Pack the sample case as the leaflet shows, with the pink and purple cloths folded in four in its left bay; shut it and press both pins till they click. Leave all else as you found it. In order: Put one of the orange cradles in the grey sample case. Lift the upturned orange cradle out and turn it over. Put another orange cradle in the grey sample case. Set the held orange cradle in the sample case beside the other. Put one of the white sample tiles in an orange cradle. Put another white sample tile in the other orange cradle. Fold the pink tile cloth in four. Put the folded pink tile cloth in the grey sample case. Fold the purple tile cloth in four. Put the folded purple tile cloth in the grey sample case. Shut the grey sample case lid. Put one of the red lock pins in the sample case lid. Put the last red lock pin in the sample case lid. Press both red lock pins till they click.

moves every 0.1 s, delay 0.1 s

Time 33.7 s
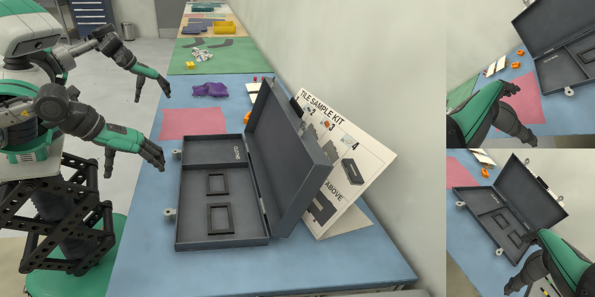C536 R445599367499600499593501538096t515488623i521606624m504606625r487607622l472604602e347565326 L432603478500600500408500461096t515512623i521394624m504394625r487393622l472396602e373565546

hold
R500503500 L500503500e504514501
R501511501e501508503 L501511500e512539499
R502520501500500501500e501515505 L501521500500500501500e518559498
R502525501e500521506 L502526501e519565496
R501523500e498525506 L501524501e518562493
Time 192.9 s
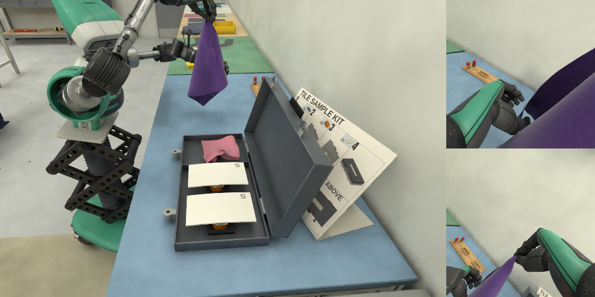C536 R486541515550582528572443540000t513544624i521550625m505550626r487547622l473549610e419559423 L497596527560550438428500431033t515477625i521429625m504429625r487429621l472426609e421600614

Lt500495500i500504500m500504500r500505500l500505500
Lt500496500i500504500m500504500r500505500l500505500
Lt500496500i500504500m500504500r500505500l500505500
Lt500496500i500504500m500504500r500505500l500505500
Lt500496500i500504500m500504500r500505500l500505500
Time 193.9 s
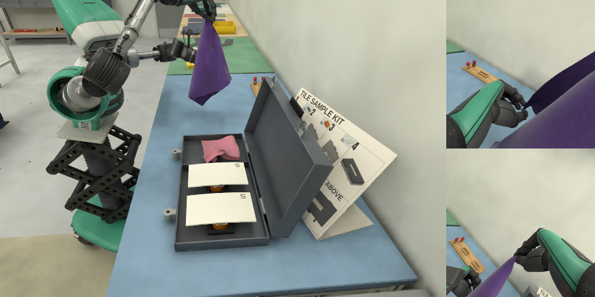C536 R486541515550582528572443540000t513544624i521550625m505550626r487547622l473549610e419559423 L497596527560550438428500431006t516463625i521442625m504442625r487445622l472442609e421600614

Lt499495500i500505500m500505500r500505500l500506500
Lt500494500i500505500m500505500r500505500l500506500
Lt500494500i500506500m500505500r500505500
Lt500494499i500507499m500505500
Li500508498m500505500
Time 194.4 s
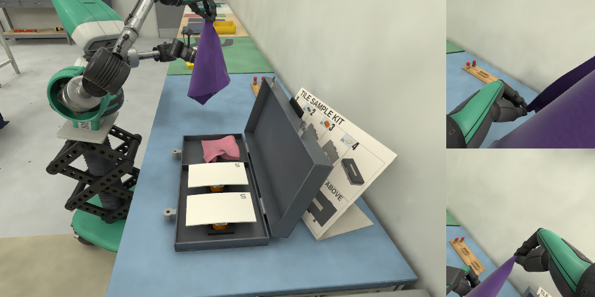C536 R486541515550582528572443540000t513544624i521550625m505550626r487547622l473549610e419559423 L497596527560550438428500431000t515458626i522446627m504449625r487452622l472450609e421600614

Lt501487496i499508497m500501499
Lt503473490i498514495m500504497
Lt505462482i497520491m501507495
Lt506461480i496522490m501509495
hold
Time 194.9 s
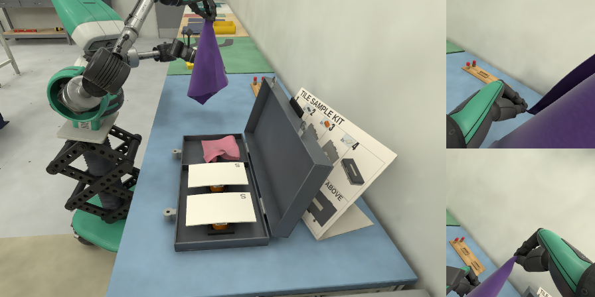C536 R486541515550582528572443540000t513544624i521550625m505550626r487547622l473549610e419559423 L497596527560550438428500431000t514452624i522448626m504450625r487453622l472451609e421600614

Lt506467482
hold
hold
hold
hold
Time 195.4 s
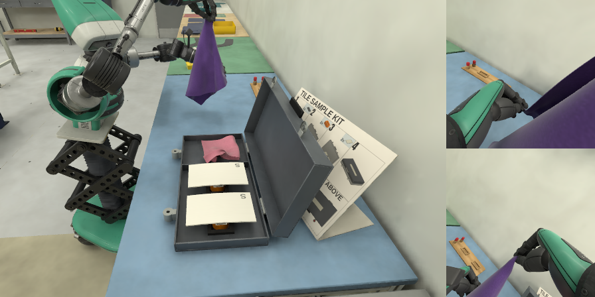C536 R486541515550582528572443540000t513544624i521550625m505550626r487547622l473549610e419559423 L497596527560550438428500431000t514448623i523449626m504449625r487453622l472451609e421600614

hold
hold
hold
hold
hold
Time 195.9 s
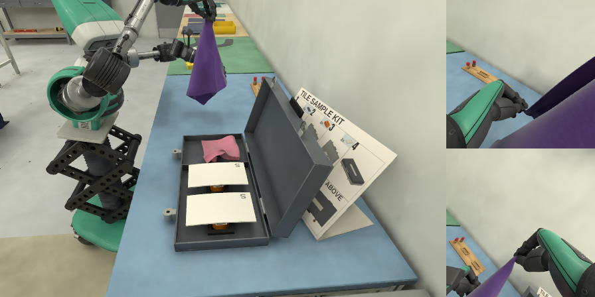C536 R486541515550582528572443540000t513544624i521550625m505550626r487547622l473549610e419559423 L497596527560550438428500431000t514448623i523449626m504449625r487453622l472451609e421600614

hold
hold
hold
hold
hold
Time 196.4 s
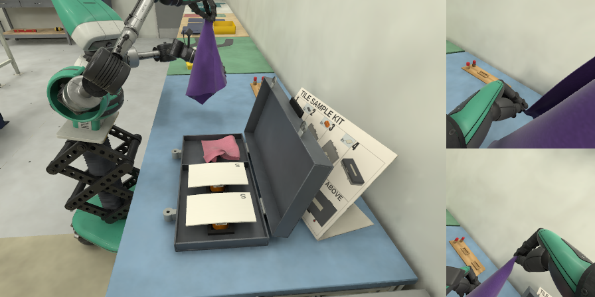C536 R486541515550582528572443540000t513544624i521550625m505550626r487547622l473549610e419559423 L497596527560550438428500431000t514448623i523449626m504449625r487453622l472451609e421600614

hold
hold
hold
hold
hold
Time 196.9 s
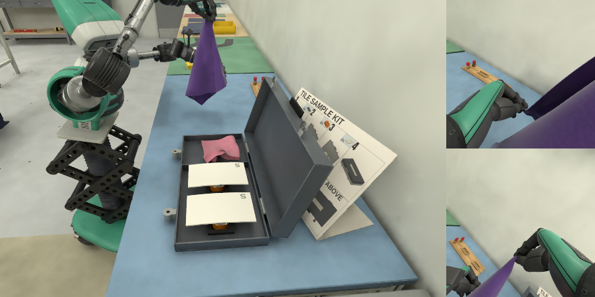C536 R486541515550582528572443540000t513544624i521550625m505550626r487547622l473549610e419559423 L497596527560550438428500431000t514448623i523449626m504449625r487453622l472451609e421600614

hold
hold
hold
R499505497499501500500 L497493507507503499500
R499511493499502501500 L493485515515507497500
R499515492499503501500 L490478521520510496500
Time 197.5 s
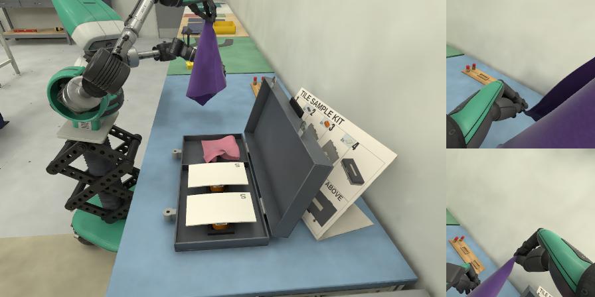C536 R486542515550582528572443539000t513544624i521550625m505550626r487547622l473549610e419560422 L497595528559552439427503432000t514448623i523449626m504449625r487453622l472451609e421599615

R500516491499503502500 L488476523523512496500
R500518490499503502500 L488475525525513497500e481479520
R500521488499504502500e494505489 L488476524525513497500e481479518
R500522488499504502500 L488476524525512496500t506470483i496519491e481483516
R499520488499504502500 L487475524525513496500e481484514
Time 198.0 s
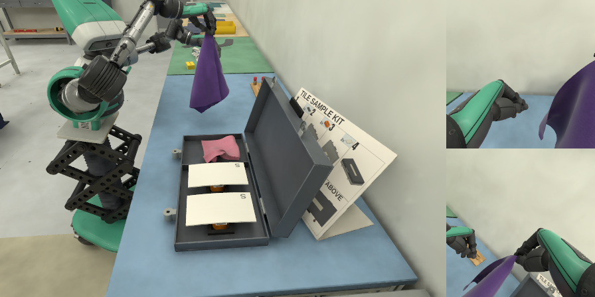C536 R486553509549584523576446535000t513544624i521550626m505550626r487547622l473549610e418563417 L490583542551574455415534460000t514448623i523451625m504449626r487453622l472451609e412590625

R499521488499504503500 L487476524525513496500
R500519489499504502500 L488476524525512496500t502509502i499499500m500501500r500496500l500496500
R500517491499504502500 L488476524525512496500
R500514493499503502500 L488477523524512497500l500497500
R500511494499502501500 L490481518519510497500t502499498i500503499m500503498
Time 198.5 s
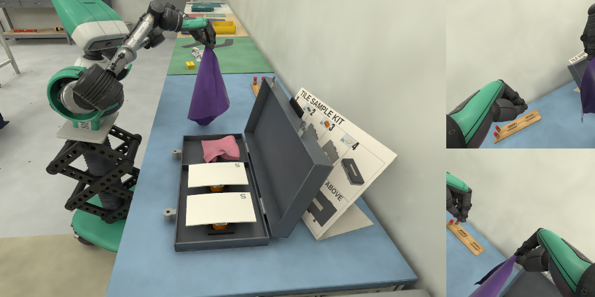C536 R485562503548586519580448531000t514544624i521550626m505550626r487547622l473549610e415567413 L484572554548585478413549495000t513450623i522450625m503448626r487451622l472448609e403583631

R500509495499502501500 L493487513514507498500t502500499i500502500m500502499
R500505497 L497494507508504499500t501503500i501500501m500501500
L499497503t501504500
Lt500505501i501497501m500500501
R499499500 Lt500502500i501498501m499500500
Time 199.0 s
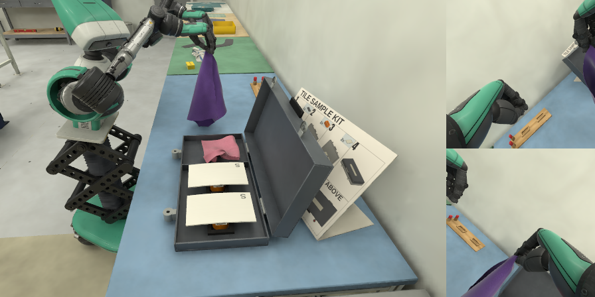C536 R486566501547587517582450529000t514544624i521550626m505550626r487547622l473549610e415568411 L481566561549587491415550516000t513452622i522452625m503449626r487449622l472447609e400581632

Lt500502500
Lt500503500i501498501m500499500
hold
R499499500
hold
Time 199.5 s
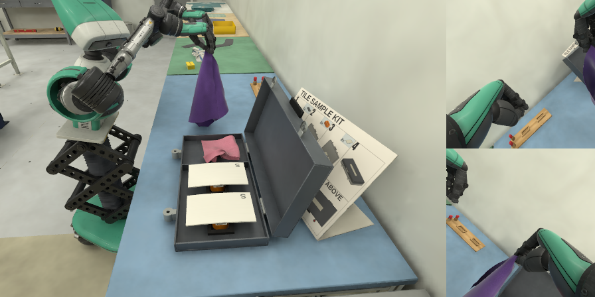C536 R485566501547587517582450529000t514544624i521550626m505550626r487547622l473549610e415568411 L481566561549587491415550516000t513453621i523451625m503449626r487449622l472447609e400581633

Lt499502500
hold
hold
hold
hold
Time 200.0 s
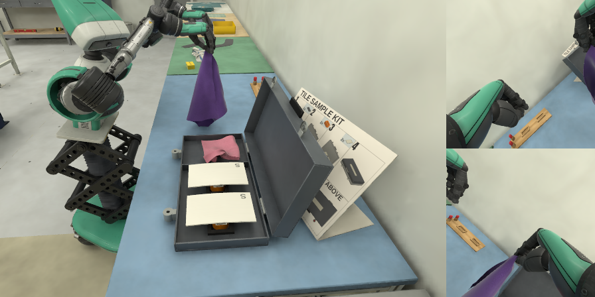C536 R485566501547587517582450529000t514544624i521550626m505550626r487547622l473549610e415568411 L481566561549587491415550516000t512454620i523451625m503448626r487449622l472447609e400581632

hold
hold
hold
hold
hold
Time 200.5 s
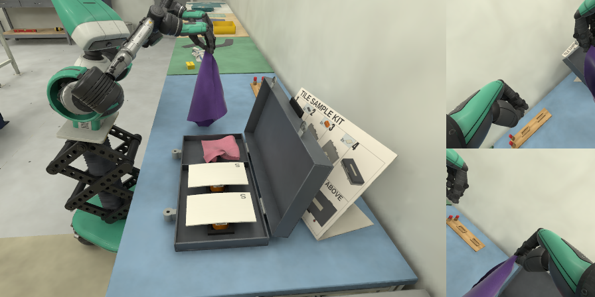C536 R485566501547587517582450529000t514544624i521550626m505550626r487547622l473549610e415568411 L481566561549587491415550516000t512454621i523451625m503448626r487449622l472447609e400581632

Lm500501500
hold
hold
hold
hold
hold
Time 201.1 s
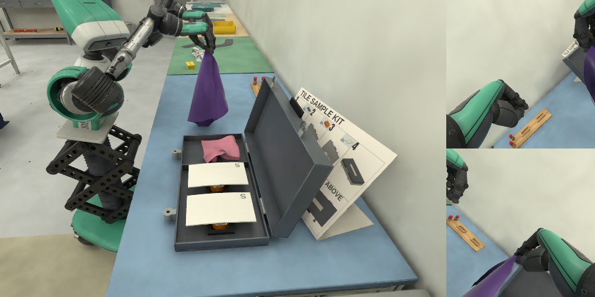C536 R485566501547587517582450529000t514544624i521550626m505550626r487547622l473549610e415568411 L481566561549587491415550516000t512454621i523451625m502449626r487449622l472447609e400581632

hold
hold
hold
hold
hold
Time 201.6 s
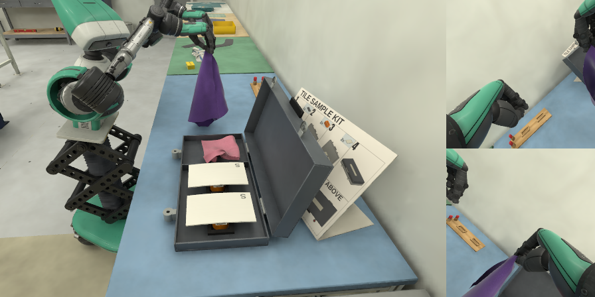C536 R485566501547587517582450529000t514544624i521550626m505550626r487547622l473549610e415568411 L481566561549587491415550516000t512454621i523451625m502449626r487449622l472447609e400581632

hold
hold
Lt500500501i500499500
hold
hold
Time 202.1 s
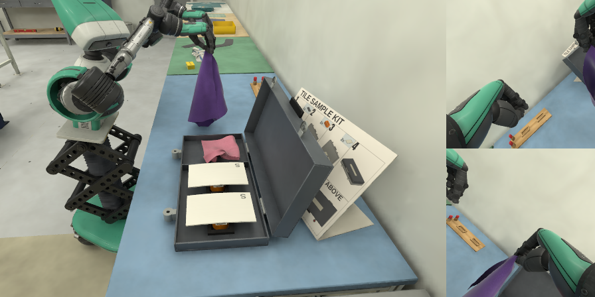C536 R485566501547587517582450529000t514544624i521550626m505550626r487547622l473549610e415568411 L481566561549587491415550516000t512454621i523451625m502449626r487449622l472447609e400581632

hold
hold
Li501497501
Lt500501500
hold
hold
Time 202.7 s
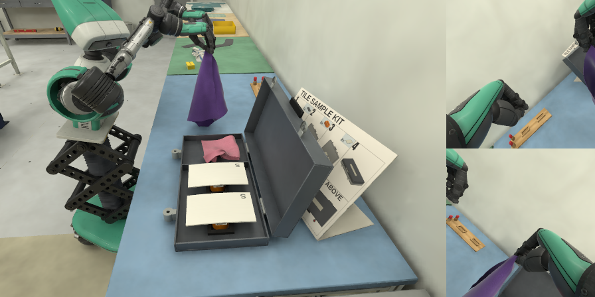C536 R485566501547587517582450529000t514544624i521550626m505550626r487547622l473549610e415568411 L481566561549587491415550516000t512454621i523451625m502448626r487449622l472447609e400581632

hold
hold
Lm501501499
hold
hold
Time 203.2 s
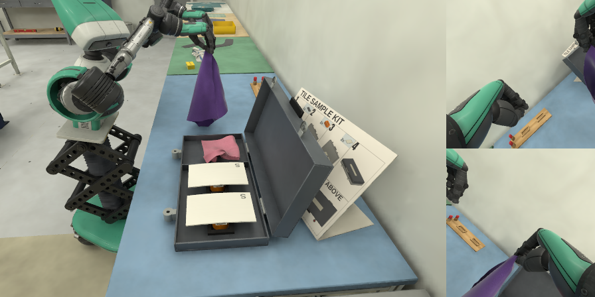C536 R485566501547587517582450529000t514544624i521550626m505550626r487547622l473549610e415568411 L481566561549587491415550516000t512454621i523451625m503449626r487449622l472447609e400581632

hold
L502510493494497502500
L503521486487494503500t499503501i500497501m500500499r500499500l500499500
L504527482483492504500t499510502i501492502m499494501r500493500l500494500
L505528482482492505500m499496500r500495500l500496500e505509499
L505529481481492505500t500512501i500492500m500492500r500492500l499492500e506510498
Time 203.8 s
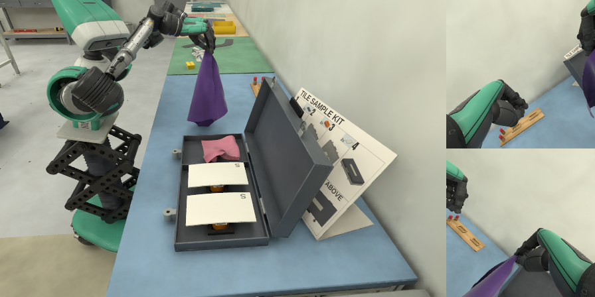C536 R485566501547587517582450529000t514544624i521550626m505550626r487547622l473549610e415568411 L481571557547586484413549505000t512455621i523449626m503448626r487449622l472446609e401583632

L504529481481491505500t501503500i500493501m501498499r500498500l500498500e508510496
L504530480481491505500t502506501i499492500m501494500r500494500l501494500
L505530481481491505500t502502501i499496499m501497500r500497500l501497500
L505529481481492506500t501507501i499493499m500492500r500492500l500492500
L505528481482492506500t501502500i499498499m500498500r500498500l500498500
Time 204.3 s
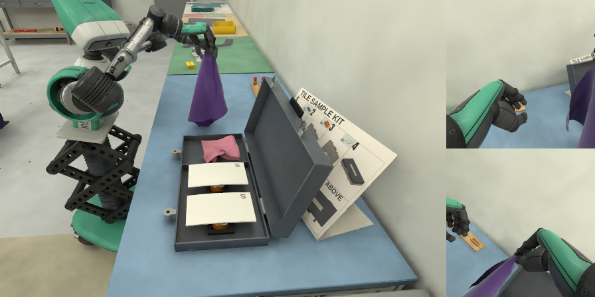C536 R485566501547587517582450529000t514544624i521550626m505550626r487547622l473549610e415568411 L485589545545580459411536472015t513468624i523438627m503438626r487439622l473437609e406590630

L505529477482491505500t501506500i499494500m500494500r500494500l500494500
L506532473482491505500t501502500i499498499m500498499r500498500l500498500
L509536468481491505500t501507501i499493500m500493500r500493500l500493500e519520481
L510537466481491505500t501502501i499498500m500498500r500498500l500498500e520522477
L508531471483492504500t501506500i500494500m501494500r500493500l500493500e516521479
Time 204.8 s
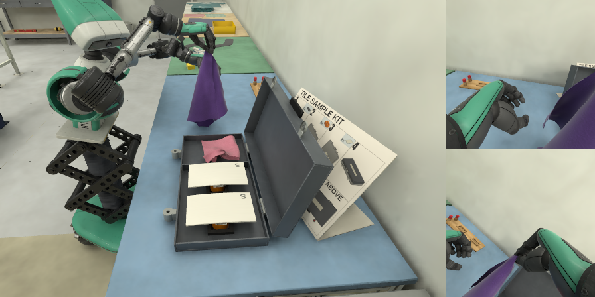C536 R485566501547587517582450529000t514544624i521550626m505550626r487547622l473549610e415568411 L488605531545567441415514450028t514474624i521432625m503432625r487432622l472430610e414599623

L506522478488494503500
L503511489494497502500t500504500
Lm500499500
hold
L500499500
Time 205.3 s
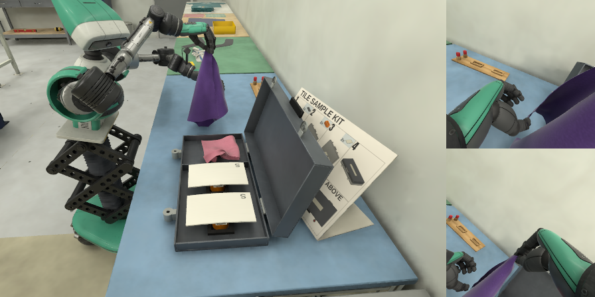C536 R485566501547587517582450529000t514544624i521550626m505550626r487547622l473549610e415568411 L491615521548558434419500441040t515481625i521426626m504426625r487425622l472423610e419606616

hold
hold
hold
hold
hold
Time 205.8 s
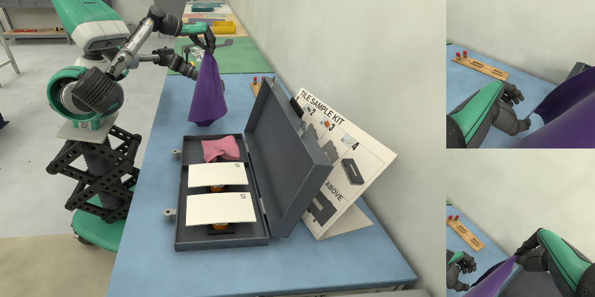C536 R485566501547587517582450529000t514544624i521550626m505550626r487547622l473549610e415568411 L492615521548558434419500441040t515481625i521426626m504426625r487425622l472423610e419606616

hold
L500501499499499500500
L502506492499495500500
L505512484500491500500
L509513481501492500500
L511512483500496500500
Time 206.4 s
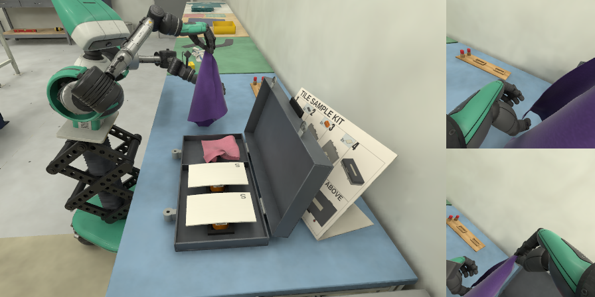C536 R485566501547587517582450529000t514544624i521550626m505550626r487547622l473549610e415568411 L493617518552557437423500436040t515481625i521426626m504426625r487425622l472423610e422608611

L512509487
L512507490500499500500e506500488
L508503494
hold
hold
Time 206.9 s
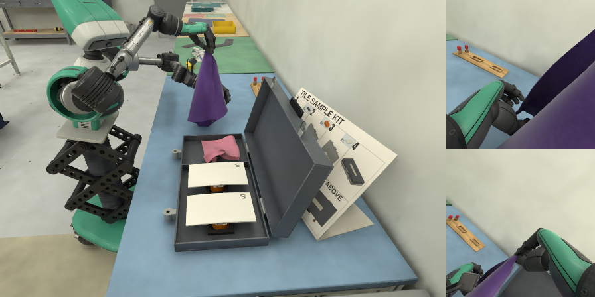C536 R485566501547587517582450529000t514544624i521550626m505550626r487547622l473549610e415568411 L499622512555558439426500433040t515481625i521426626m504426625r487425622l472423610e427609603

Lt500496500i500503500m500503500r500503500l500502500
Lt500494500i500505500m500505500r500505500l500504500
Lt500494500i500505500m500505500r500505500
Lt500495500i500506500m500505500r500505500l500504500
Lt500495500i500505500m500505500r500505500l500504500
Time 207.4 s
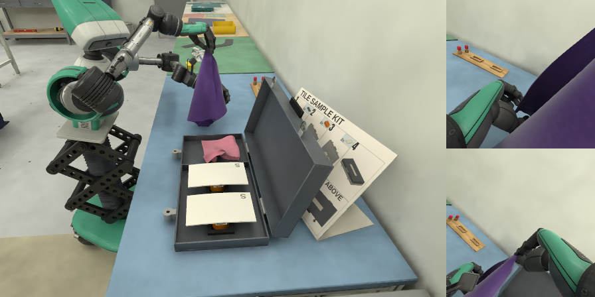C536 R485566501547587517582450529000t514544624i521550626m505550626r487547622l473549610e415568411 L499622511555558439426500433029t515475625i521431626m504431625r487430622l472427610e427609603

Lt500495500i500506500m500505500r500505500l500504500
Lt500495500i500506500m500505500r500505500l500505500
Lt500495500i500506500m500505500r500505500l500505500
Lt500495500i500506500m500505500r500505500l500506500
Lt500495500i500506500m500505500r500506500l500506500
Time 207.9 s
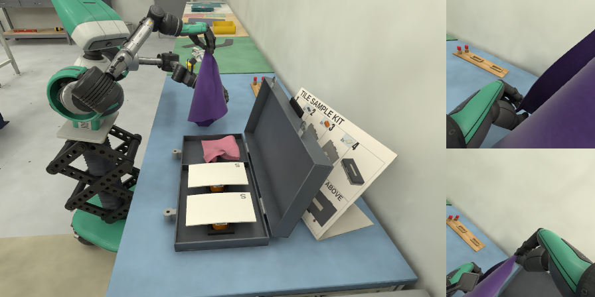C536 R485566501547587517582450529000t514544624i521550626m505550626r487547622l473549610e415568411 L499622511555558439426500433015t515468625i521439626m504438625r487437622l472433610e427609603

Lt500495500i500506500m500505500r500506500l500506500
Lt500495500i500506500m500505500r500506500l500506500
Lt500495500i500507499m500505500r500506500l500506500
Lt500495500i500507499m500505500r500506500l500506500
Lt500493499m500505499r500506500l501506500
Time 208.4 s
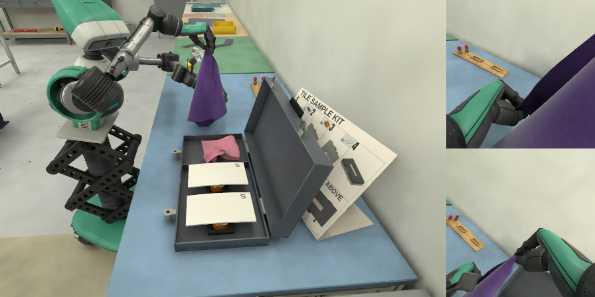C536 R485566501547587517582450529000t514544624i521550626m505550626r487547622l473549610e415568411 L499622511555558439426500433000t515462625i522448626m504447626r487447622l472444610e427609603

Lt500492499m500506500r500505500l501506499
Lt500490497i499506498m500502499
Lt502476490i498513494m500505497
Lt504463482i497520490m501509494l500501500
Lt505460480i496523489m501510495
